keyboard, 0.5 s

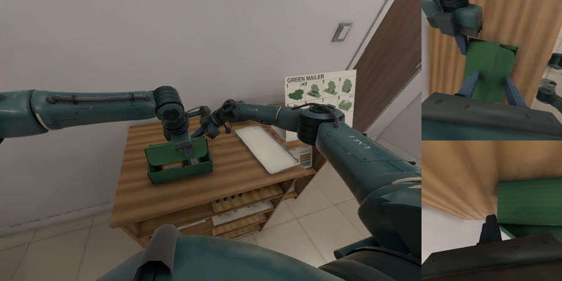R -76 437 510, -75 66 -4, 25 22 -94, 0. L -82 356 372, 7 94 34, 24 32 -92, 56. Base. Head -15 42. Camera 499, 0 67 74, 100 0 0

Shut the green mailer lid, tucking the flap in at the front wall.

L> f16 w3 x1
